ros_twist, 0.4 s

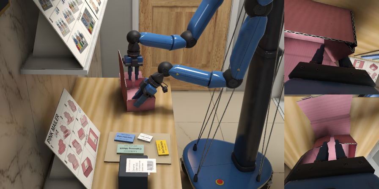R 568 -99 70, 4 14 -99, -100 -3 -4, 25. L 581 107 48, 64 2 -77, -3 100 0, 46. Base. Camera 794 1629 1061, -13 -83 -53, -99 15 1

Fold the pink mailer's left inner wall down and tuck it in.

right_twist: {linear: {x: 0.000, y: 0.000, z: 0.000}, angular: {x: 0.00, y: 0.00, z: 0.00}}
right_gripper: {position: 0.026}
left_twist: {linear: {x: 0.002, y: 0.003, z: 0.000}, angular: {x: 0.00, y: 0.00, z: 0.00}}
left_gripper: {position: 0.043}
cmd_vel: {linear: {x: 0.000, y: 0.000}, angular: {z: 0.000}}
